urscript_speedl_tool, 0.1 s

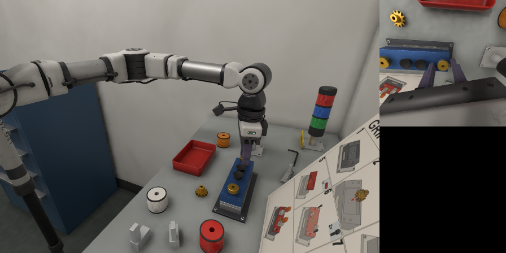R 152 334 482, 0 100 1, 15 0 99, 37. Base. Camera 409, -1 44 90, 100 2 0

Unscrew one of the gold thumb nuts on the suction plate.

speedl(in_tool([-0.001, -0.001, 0.004, 0.00, 0.00, 0.00]), a=5)
rq_move(255)
set_base([0.000, 0.000, 0.00])
